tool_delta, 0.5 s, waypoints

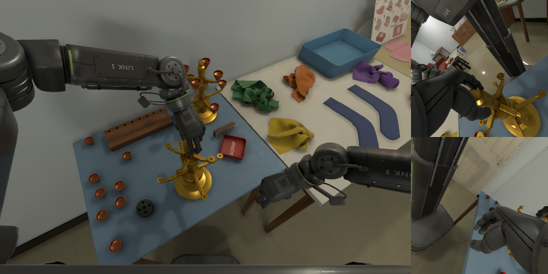R 180 548 166, 0 100 0, -97 0 -26, 20, tips 13 23 105, 20 56 105, 5 56 106, -8 34 55, -18 33 50. L -48 462 301, 0 100 1, -55 -1 83, 36, tips 13 -14 104, 20 -63 105, 5 -63 105, -8 -34 53, -18 -33 48. Base. Head 0 54. Camera 730, 0 81 58, 100 0 0

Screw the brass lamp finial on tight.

R500501500500500500501t500500500i500500500m500500500r500500500l500500500 L502501500500500395500t500500499i500499500m500500500r500500502l500500502 B500500500 E501500
